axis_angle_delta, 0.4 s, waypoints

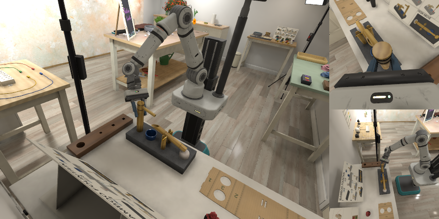R 601 -16 147, 34 62 -70, 88 -48 0, 33. Base. Camera 1109 433 647, -70 -44 -56, -58 81 10

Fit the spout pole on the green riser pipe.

position: 0.0 0.0 0.0; rotation: -0.44 0.89 -0.13 0.1; gripper: 4.6
base: 0.0 0.0 0.0
